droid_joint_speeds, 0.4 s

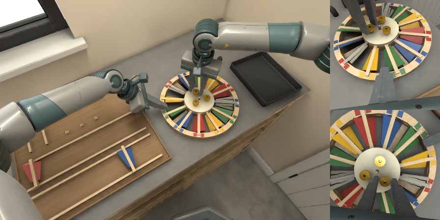R joints 93 25 -96 88 -87 86 106, 660 -105 926, 0 0 -100, 68 73 0, 32. L joints 96 33 -113 92 127 -43 125, 639 40 904, -4 -62 -79, -100 6 0, 0. Torso joints 675. Base. Camera 248 128 1549, 50 -12 -86, -28 -96 -3

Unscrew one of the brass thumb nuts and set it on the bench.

[0.02, 0.00, -0.03, 0.00, 0.02, -0.02, 0.01, 1.00, 0.00, 0.00, 0.00, 0.00, 0.00, 0.00, 0.00, 1.00, -0.001, 0.000, 0.000, 0.000]
